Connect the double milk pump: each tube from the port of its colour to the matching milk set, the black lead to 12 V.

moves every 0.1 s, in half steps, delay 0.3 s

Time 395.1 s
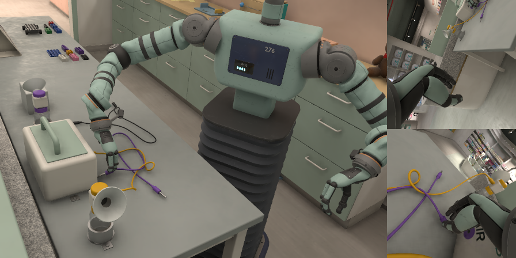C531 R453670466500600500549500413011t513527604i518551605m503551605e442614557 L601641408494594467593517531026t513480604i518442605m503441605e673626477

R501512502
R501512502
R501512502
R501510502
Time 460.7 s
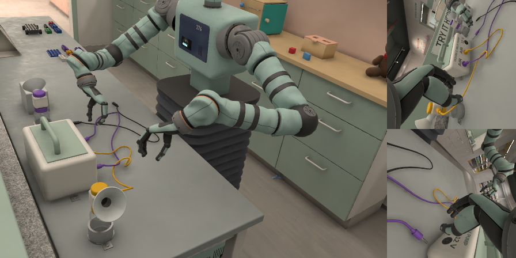C531 R431655508485593468590499456026t513520604i518559605m504559605e427629600 L486640446478594474597517480026t512480605i518441605m504441605e588612465

R502496504
hold
R497502504503502496500t500504500i500496500m500495500
R491510505508504494500
R485520505514506493500t500504500m500495500
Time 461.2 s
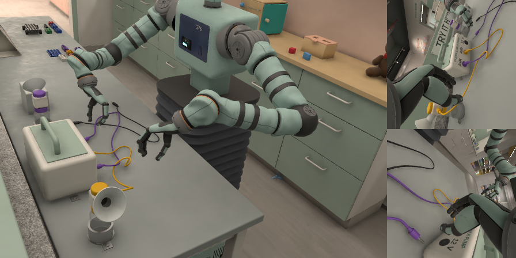C531 R432655507484593467591500458026t513520604i518559605m504559605e426627599 L486640446478594474597517480026t512480605i518441605m504441605e588612465

R479528506520506490500t500504500i500496500m500496500
R473534505525508487500t500500499i499500500m500499500
R471538506527510486500t501513496i499492498m500495498
R476534506523508488500t500501500i500499500m500499500
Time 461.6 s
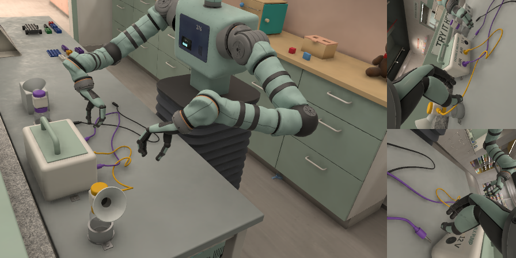C531 R428659508489597477589499455017t513524604i518555605m504553605e425626596 L486640446478594474597517480026t512480605i518441605m504441605e588612465

R480526506518506491500t501511497i500493498m500496498
R487520505512506494500t503524488i500484493m500491496
R494518505507504496500t499497502i500501501m500501501
R499516503t500503499i499498500m500499500
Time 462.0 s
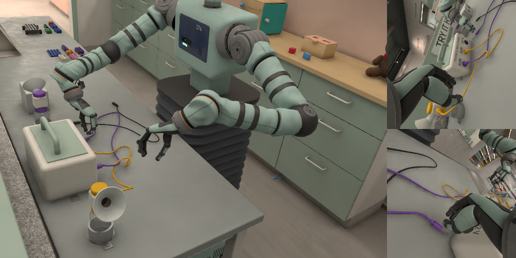C531 R423668509498600495586499450008t513530603i517551604m504550605e426622589 L486640446478594474597517480026t512480605i518441605m504441605e588612465

R499514503t499488505i499506503m500506503
R501512502t500492502i500504501
R501512502
R502514504
